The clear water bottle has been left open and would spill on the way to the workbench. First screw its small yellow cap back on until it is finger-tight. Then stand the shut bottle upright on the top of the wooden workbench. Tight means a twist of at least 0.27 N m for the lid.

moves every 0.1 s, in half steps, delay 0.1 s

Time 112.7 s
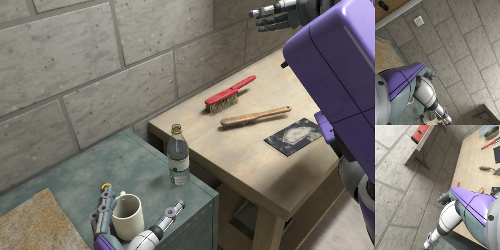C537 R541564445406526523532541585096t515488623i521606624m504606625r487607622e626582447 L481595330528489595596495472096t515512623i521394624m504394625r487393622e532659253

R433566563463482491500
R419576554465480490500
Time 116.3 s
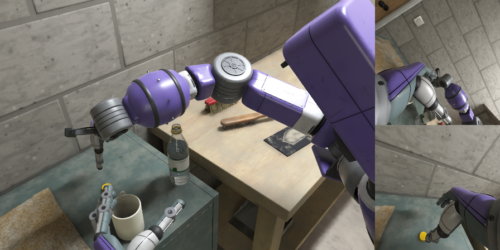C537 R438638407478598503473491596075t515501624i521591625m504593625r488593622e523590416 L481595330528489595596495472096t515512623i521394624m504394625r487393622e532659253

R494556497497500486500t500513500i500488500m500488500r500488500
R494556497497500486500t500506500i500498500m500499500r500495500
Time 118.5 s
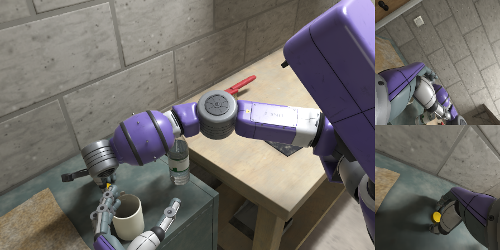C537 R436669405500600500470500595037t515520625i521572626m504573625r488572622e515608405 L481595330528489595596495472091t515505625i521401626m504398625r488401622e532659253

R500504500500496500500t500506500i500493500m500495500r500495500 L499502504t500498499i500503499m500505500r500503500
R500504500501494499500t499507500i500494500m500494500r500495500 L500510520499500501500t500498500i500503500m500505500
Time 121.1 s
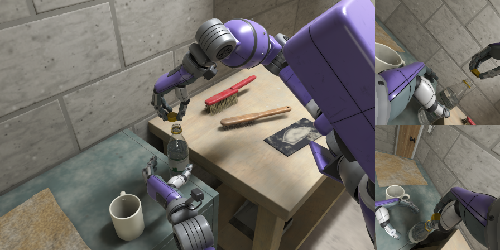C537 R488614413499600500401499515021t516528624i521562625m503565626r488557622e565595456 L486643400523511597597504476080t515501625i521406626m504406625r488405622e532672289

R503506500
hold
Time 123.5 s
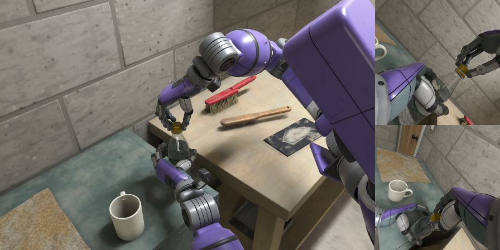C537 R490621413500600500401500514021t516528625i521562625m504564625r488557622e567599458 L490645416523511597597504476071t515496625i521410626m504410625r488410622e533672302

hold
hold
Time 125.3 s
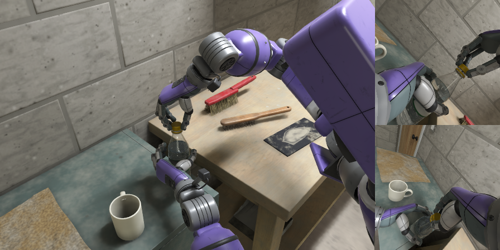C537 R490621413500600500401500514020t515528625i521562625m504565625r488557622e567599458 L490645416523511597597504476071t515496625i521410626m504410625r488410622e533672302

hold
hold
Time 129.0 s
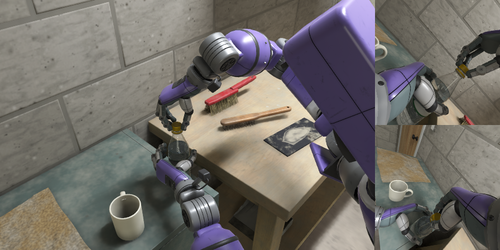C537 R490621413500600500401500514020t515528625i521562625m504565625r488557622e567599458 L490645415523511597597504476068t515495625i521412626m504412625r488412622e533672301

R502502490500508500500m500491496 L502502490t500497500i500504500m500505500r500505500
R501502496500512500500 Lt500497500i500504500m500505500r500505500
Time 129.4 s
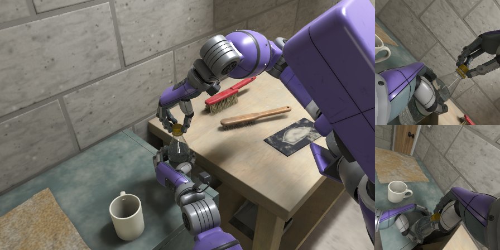C537 R490621411500600500402500522020t515528625i520562625m504564625r488557622e565598457 L490645413523511597597504476059t515491625i521417626m504419625r488418622e533673300

R497502500500538500500e479480487 Lt500497500i500505500m500505500r500505500
R497502500499562499500 Lt500496500i500505500m500505500r500505500
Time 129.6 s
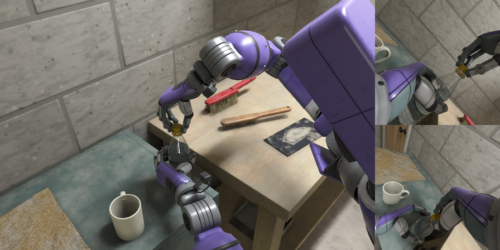C537 R490621411500600500404500529020t516528625i520562625m504564625r488557622e564597456 L490645413523511597597504476056t515491625i521419626m504421625r488420622e533673300

R497502503500584497500 Lt500501500i500505500m500505500r499500500
R497502503501592499500 Li500505500m499500500r500499500
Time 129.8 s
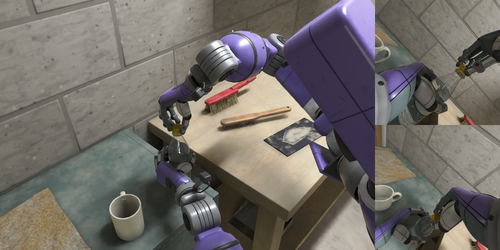C537 R490621411500600499417501556020t516528624i520562625m504564625r488557622e560594454 L490645413523511597597504476052t515490625i521423626m504423626r488423622e533672299

R497502503501596501500e441458448 Lt500499500i500501500m500501500r500501500
R497504503500598500500e460426439 Lt500489499i500503499m500502499
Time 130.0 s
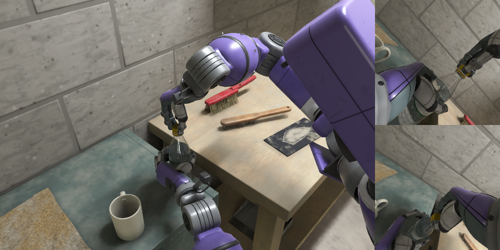C537 R490621411500600499442501581020t515528624i520561625m504564625r488557622e553590449 L490645413523511597597504476052t515492625i521425626m504424626r487422622e533672299

R499502504501598499500e471412430 Lt500480498i500508499m500505499
R501502504501594499500e477422428 Lt501476497i500511498m500506498r500503499
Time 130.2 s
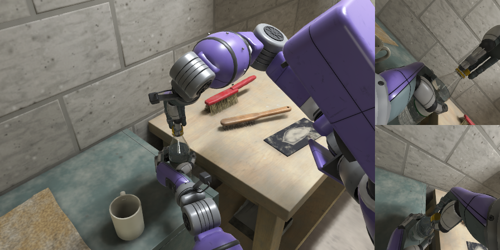C537 R489621412500600499475501597020t516528625i520561625m504564625r488557622e548583443 L491645413523511597597504476050t515490625i521425625m504424625r487423622e533672299

R501502504500590500500e478438432 Lt501478497m500506498r500504499
R500502503501556501500 Lt501477496i500513497m500509498
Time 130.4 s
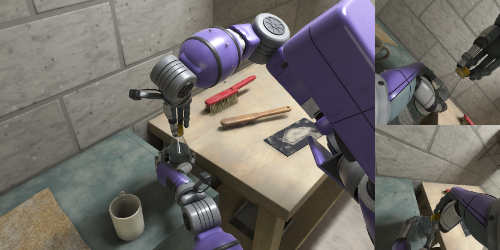C537 R490621412500600500512500599020t516528624i520562625m504564625r488557622e546574435 L491645413523510597597504476047t515488625i521426625m504425625r487423621e534673300

L499500501
hold
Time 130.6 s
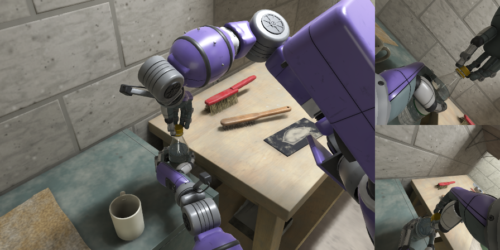C537 R490621412500600500527500596020t516528624i520561625m504564625r488557622e544570430 L490645413523511597597504476046t515487624i521426625m504426625r487424621e534672300

hold
R501502499500496500500t500516496i500490497m501493498 Lt502474495i499513497m501508498r500503500
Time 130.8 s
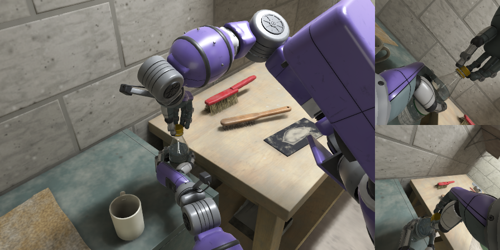C537 R490621412500600500528500596020t516528624i520561625m504564625r488557622e544570430 L490645413523511597597504476045t515487624i521427625m504427625r487425621e533672300

R503502497500494500500t500506499i500497499m500498499 Lt502472494i499515497m501509498r500504500
R501502499499494499500t500499500i500501500m500501500r500501500 Lt502471494
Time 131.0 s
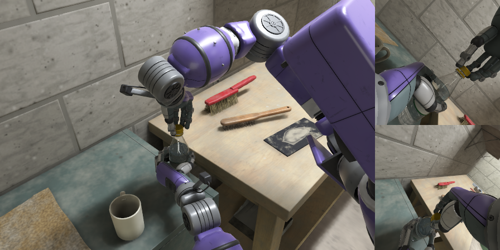C537 R490621412500600500527500596020t516528625i521562625m504565625r488557622e544570430 L490645413523511597597504476045t515487624i521427625m504427625r487425621e533672300

R501502499499494499500t500499500m500501500r500502500 Lt503471494m500509498
R500502500500490500500t500499500i500502500m500502500r500503500 Lr500505499
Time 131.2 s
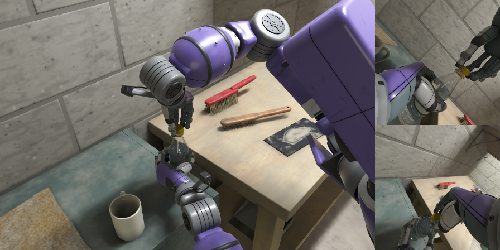C537 R490621412500600500525500597023t516526625i521563625m504565625r488558622e544570430 L490645413523511597597504476044t515486624i521428625m504427625r487425621e533672300

R500502500500480500500t499498500i500502500m500503500r500503500e513494507
R501502499500448500500t499495500i500508500m500506500r500507500
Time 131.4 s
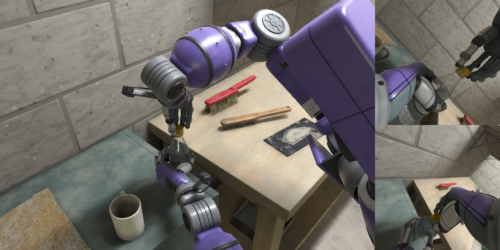C537 R490622412500600500520500598024t516526625i521564625m504566625r488560622e545570431 L490645413523511597597504476044t515486624i521428625m504427625r487425621e533672300

R501502499500414500500t499493499i500510500m500506500r500510500e539528557
R501500499499398501500t499495499i500507500r500511500e543556575
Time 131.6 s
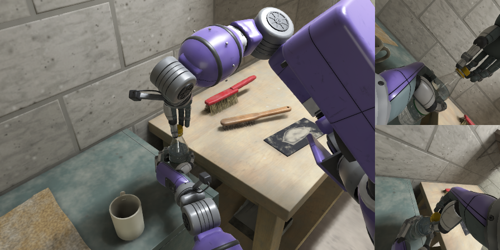C537 R490622412500600500496500600031t516523625i521568625m504570625r488563622e547570433 L490645413523511597597504476044t515486624i521428625m504427625r487426621e533672300

R501500499499396501500t499499500r500508500e543576578
R501498499500396500500e546584573
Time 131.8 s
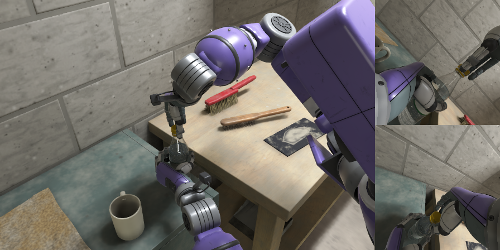C537 R490622411500600500458500591038t515520624i521573625m504572625r488570622e552576441 L490645413523511597597504476044t516486624i521427625m504427625r487426621e533672299

R501500499500396500500e550582563
R503500500500396500500t500501500e555576553
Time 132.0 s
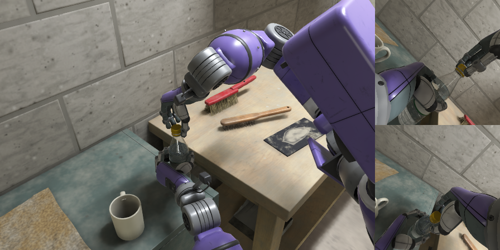C537 R490622411500600500427500568037t515520625i521573625m504573625r488573622e556585449 L490645413523511597597504476044t516486624i521427625m504427625r487426621e533672300

R503500503500396500500
R501500501500396500500
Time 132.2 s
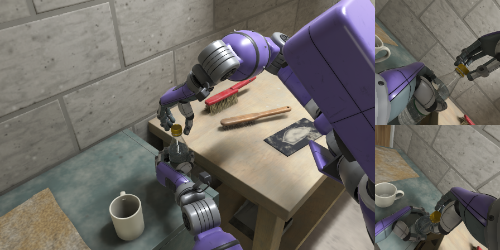C537 R491622411500600500406500534037t515521625i521573625m504573625r488573622e562593455 L490645413523511597597504476044t516486624i521427625m504427625r487426621e533672300

R500500500499404501500
R500500500499442501500
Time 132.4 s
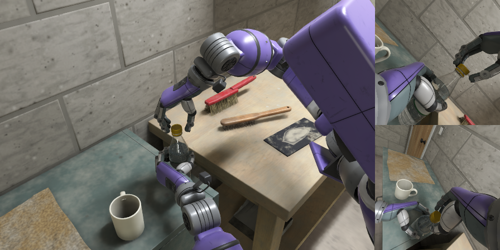C537 R491622412500600501400500496037t515521625i521573625m504573625r488573622e568598458 L490645413523511597597504476044t516486624i521427625m504427625r487426621e533672300

R500500500499480499500
R500500497499496499500
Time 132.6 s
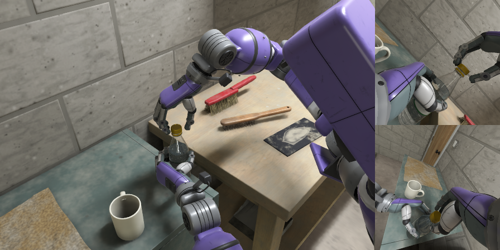C537 R491621412499600500402499479037t515521625i521573625m504573625r488573622e570601459 L490645413523511597597504476044t516486624i521427625m504427625r487426621e533672300

hold
Rt500503500i500497500m500498500r500497500 Lt500471494
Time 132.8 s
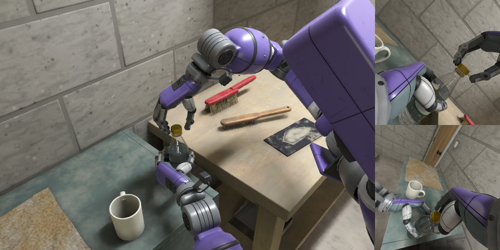C537 R491621411500600500402500478037t515521625i521573625m504573625r488573622e570601459 L490645413523511597597504476044t516486624i521427625m504427625r487426621e533672300

R499502499500502500500t500506500i500495500m500495500r500495500
R497500497500504500500i500495500r500495500
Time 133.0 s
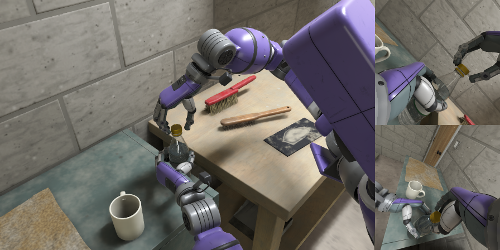C537 R491621411500600500402500479034t515522625i521571625m504572625r488572622e570601459 L490645413523511597597504476044t516486624i521427625m504427625r487426621e533672300

R497500497500506500500t500505500i500495500m500495500r500495500
R499500499500508500500t500505500i500495500m500495500r500495500
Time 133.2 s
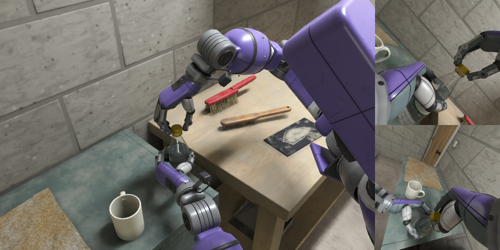C537 R491622411500600500402500480028t515526625i521569625m504569625r488569622e570600459 L490645413523511597597504476044t516486624i521427625m504427625r487426621e533672300

R500500500500514500500t500500499i500495500r500495500
R500500500500528500500t500501500i500499500m501500500r500495500
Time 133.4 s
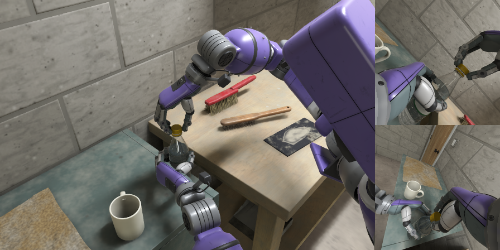C537 R490622411500600500401500484025t515527625i521566626m504566625r488565622e570600459 L490645413523511597597504476044t516486624i521427625m504427625r487426621e533672300

R499502501500558497500t501512497i500494498m500498499
R497502500499586499500t502524493i500489496m500496498e459468478
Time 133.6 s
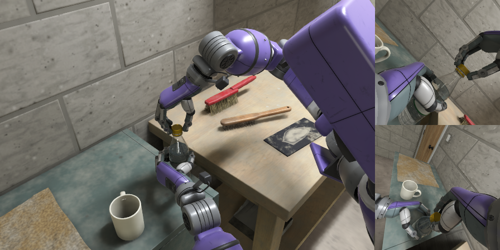C537 R490622411500600500400500499025t515526625i521565626m504566625r488562622e569600459 L490645413523511597597504476044t516486624i521427625m504427625r487426621e533672300

R496500499500598500500t503530489i499485495m500492497
R497500500501602501500i499485495e434456458
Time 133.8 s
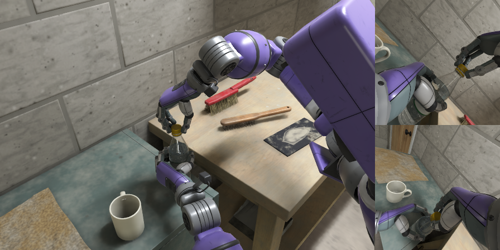C537 R490622411500600499406501533021t515529624i521565625m504566625r488561622e565597457 L490645413523511597597504476044t516486624i521427625m504427625r487426621e533672300

R497500500500600500500i499484495m501490497r500499500
R499500501500602500500e433458445
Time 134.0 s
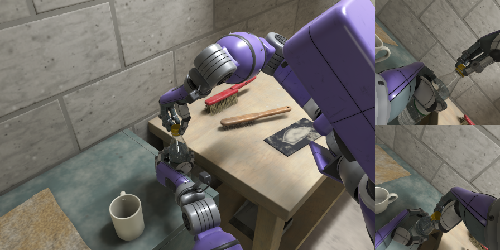C537 R490622411500600499425500566020t515530624i521565625m504566625r488561622e558592453 L490645413523511597597504476044t516486624i521427625m504427625r487426621e533672300

R497500500501602499500m501490496e447436437
R500500500501600499500e465414427
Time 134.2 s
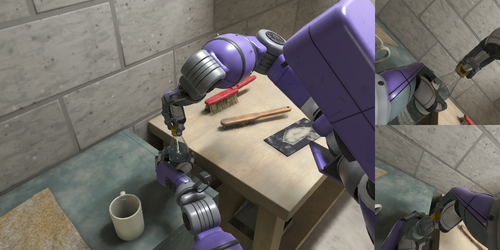C537 R490622411500600499455501589020t515530624i521565625m504567625r488560622e551588447 L490645413523511597597504476044t516486624i521427625m504427625r487426621e533672300

R500500503501602499500e473414420
R500500503500596500500e475434426
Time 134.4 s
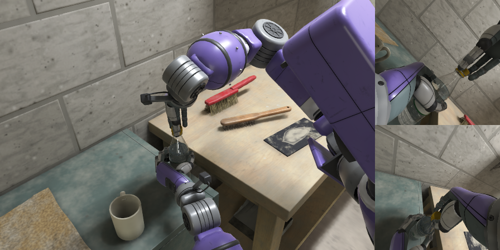C537 R490622411500600500491500600020t515530624i521565625m504567625r488560622e547579440 L490645413523511597597504476044t515486624i521427625m504427625r487426621e533672300

R499498501500560500500
R500498500500520500500
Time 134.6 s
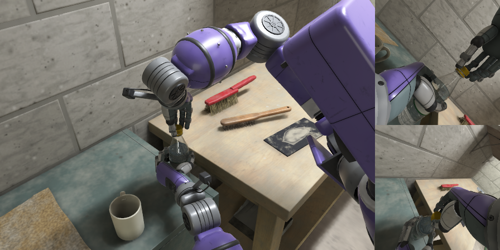C537 R490622412500600500524500597020t515530624i521565625m504566625r488560622e544571431 L490645413523511597597504476044t515486624i521427625m504427625r487426621e533672300

hold
hold
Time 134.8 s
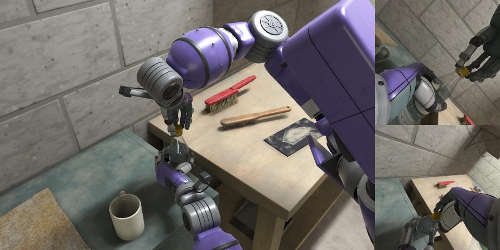C537 R490622412500600500528500596020t515530624i521565625m504566625r488560622e543571430 L490645413523511597597504476044t515486624i521427625m504427625r487426621e533672300

hold
hold
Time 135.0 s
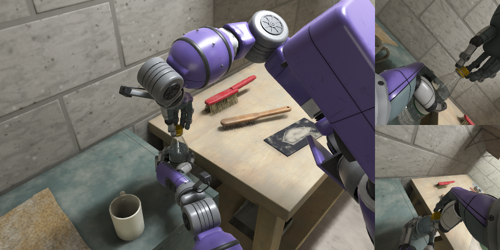C537 R490622412500600500528500596020t515530624i521565625m504566625r488560622e543571430 L490645413523511597597504476044t515486624i521427625m504427625r487426621e533672300

R501500501500498500500t501513496i499492497m500495498
R503500500500496500500t499500500i500499500m500499500
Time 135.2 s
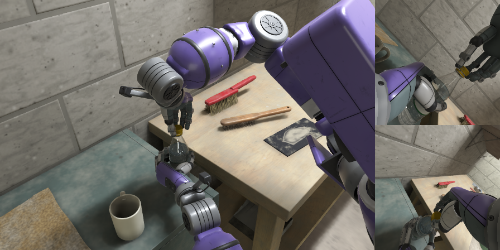C537 R490622412500600500527500596020t515530624i521565625m504566625r488560622e543571430 L490645413523511597597504476044t515486624i521427625m504427625r487426621e533672300

R501498499500494500500t500499500i500501500m500501500r500501500
R501500499500494500500t500499500i500501500m500502500r500502500
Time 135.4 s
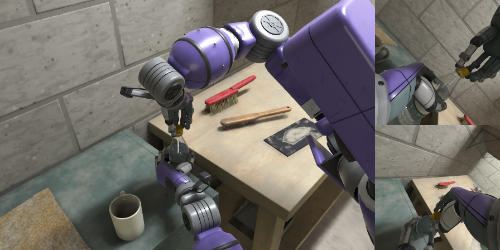C537 R490622412500600500526500597022t515529624i521565625m504567625r488560622e544571430 L490645413523511597597504476044t515486624i521428625m504427625r487426621e533672300

R500500500500492500500t500499500i500502500m500503500r500503500e507494501
R500500500500482500500t500498500i500502500m500503500r500504500e511494506
